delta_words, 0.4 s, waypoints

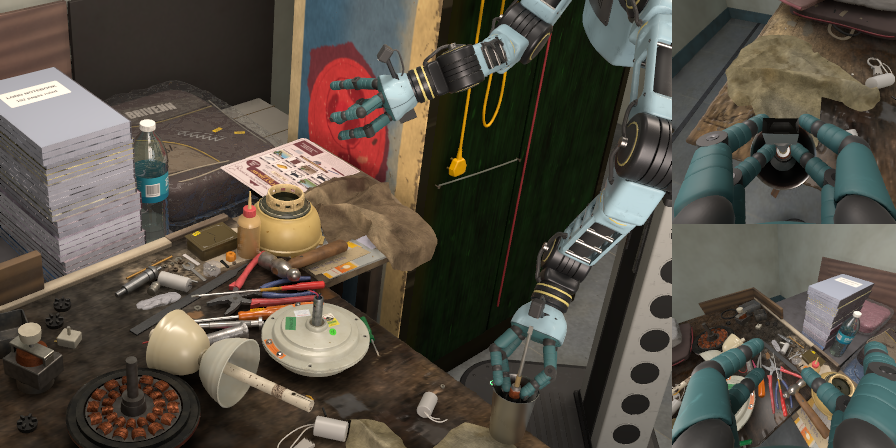R 64 808 1599, -90 44 -9, -10 0 100, 98, tips 19 -28 131, 19 86 120, -19 27 131, -19 -30 131. L 355 1064 1224, -37 69 -62, -86 0 51, 29, tips 19 23 131, 19 -23 131, -19 -16 132, -19 15 132. Camera 1172, 4 54 84, 100 -7 0

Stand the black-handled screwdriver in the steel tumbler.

R right 0 open 1t500500500i500499501m500500500r500499501 L left 1 tipaway 0 open 3t500501500i500498500m500495500r500505500
